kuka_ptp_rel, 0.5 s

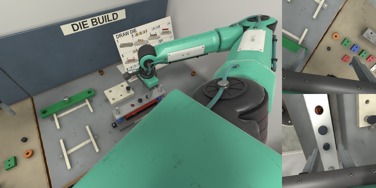R joints 58 83 -77 131 -104 79 -27, 376 -385 142, -3 1 -100, 97 -24 -3, 44. L joints 79 34 -75 98 -98 100 -109, 599 141 254, 0 0 -100, -15 99 0, 110. Torso joints 753. Base. Head -47 53. Camera 105 -55 686, 41 -44 -80, -73 -69 0

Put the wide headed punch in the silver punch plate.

R: PTP_REL {A1 5.03, A2 -12.31, A3 -2.88, A4 -16.29, A5 -0.02, A6 0.81, A7 -4.38}
R: GRIP(43.6)
L: PTP_REL {A1 -0.03, A2 0.09, A3 0.00, A4 0.25, A5 -0.03, A6 -0.02, A7 0.14}
